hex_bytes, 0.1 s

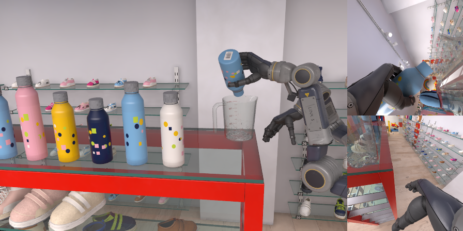R 398 459 1151, -26 87 -41, -73 11 68, 96, tips 15 -12 123, 21 106 124, 4 106 125, -13 107 122, -28 104 102. L 176 175 1017, -95 29 11, 5 48 -88, 48, tips 18 -12 124, 20 -76 125, 4 -75 125, -13 -76 122, -28 -78 109. Camera 1888, -1 28 96, 100 4 0

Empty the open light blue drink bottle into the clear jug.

80080080080080080000080080080080080080080080080080080080080080080080D7C17D681377E8ABA6C800800800800800800800800800800800800800800800
